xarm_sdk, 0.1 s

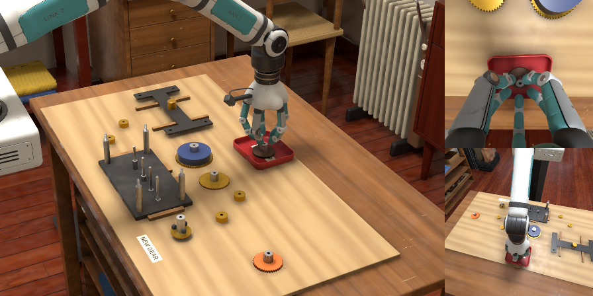R 739 72 827, 0 0 -100, 81 58 0, 31, tips 0 -23 147, 22 -7 147, 14 19 147, -14 19 147, -22 -7 147. Base. Camera -70 -1248 1748, 39 75 -53, 89 -46 1
arm.set_servo_cartesian([738.6, 72.3, 826.7, -179.9, 0.2, 125.6])
arm.set_gripper_position(166)
arm.move_thumb(0.0, -23.2, 146.8)
arm.move_index(22.3, -7.2, 147.1)
arm.move_middle(14.0, 19.1, 146.6)
arm.move_ring(-13.7, 19.1, 147.1)
arm.move_little(-22.0, -6.9, 146.6)
base.move(0.0, 0.0, 0.0)

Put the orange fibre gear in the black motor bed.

arm.set_servo_cartesian([725.2, 46.6, 842.5, -179.8, 0.2, 125.6])
arm.set_gripper_position(164)
arm.move_thumb(0.0, -23.1, 146.9)
arm.move_index(21.9, -6.9, 147.3)
arm.move_middle(14.0, 18.9, 146.6)
arm.move_ring(-13.5, 18.9, 147.0)
arm.move_little(-21.8, -6.6, 146.6)
base.move(-0.1, -0.1, 0.0)
